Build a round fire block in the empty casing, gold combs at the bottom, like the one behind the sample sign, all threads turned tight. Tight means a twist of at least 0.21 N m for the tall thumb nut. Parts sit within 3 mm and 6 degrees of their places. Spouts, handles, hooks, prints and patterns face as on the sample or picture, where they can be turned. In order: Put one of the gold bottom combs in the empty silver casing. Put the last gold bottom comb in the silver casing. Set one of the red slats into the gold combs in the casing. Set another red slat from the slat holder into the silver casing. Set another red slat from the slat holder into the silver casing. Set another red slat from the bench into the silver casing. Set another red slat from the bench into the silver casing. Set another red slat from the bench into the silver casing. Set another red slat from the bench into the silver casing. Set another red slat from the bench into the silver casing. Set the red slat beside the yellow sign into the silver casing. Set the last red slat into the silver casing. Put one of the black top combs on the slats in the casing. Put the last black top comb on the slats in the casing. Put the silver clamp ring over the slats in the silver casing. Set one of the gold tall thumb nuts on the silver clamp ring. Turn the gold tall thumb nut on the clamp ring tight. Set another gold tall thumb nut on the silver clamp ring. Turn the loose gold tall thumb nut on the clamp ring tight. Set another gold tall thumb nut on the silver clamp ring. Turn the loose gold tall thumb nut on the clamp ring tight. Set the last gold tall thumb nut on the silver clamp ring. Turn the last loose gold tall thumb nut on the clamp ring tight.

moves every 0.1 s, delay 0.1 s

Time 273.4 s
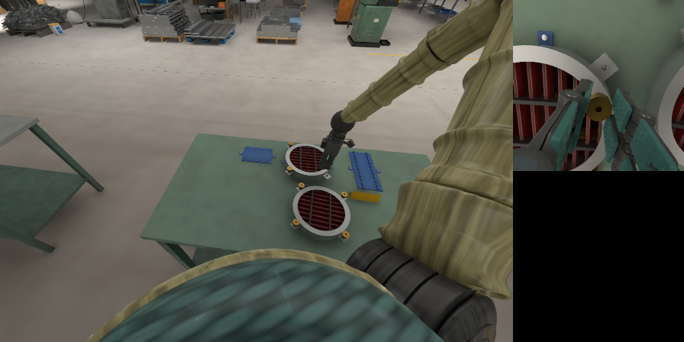C550 R582667403499600500469500405025e610507346

R507515497
R501510499
hold
R499499499500500500500
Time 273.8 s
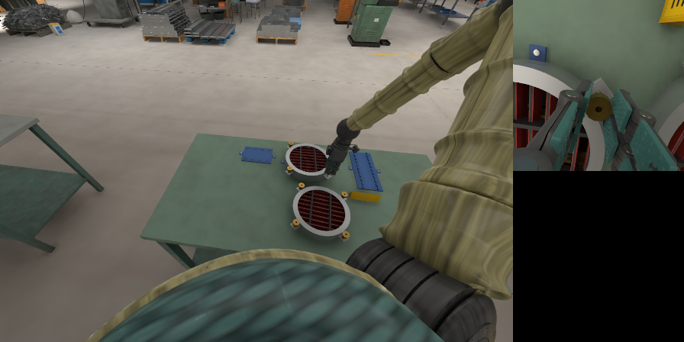C550 R588674400500600500476500403025e613511347

hold
hold
R499499500
hold
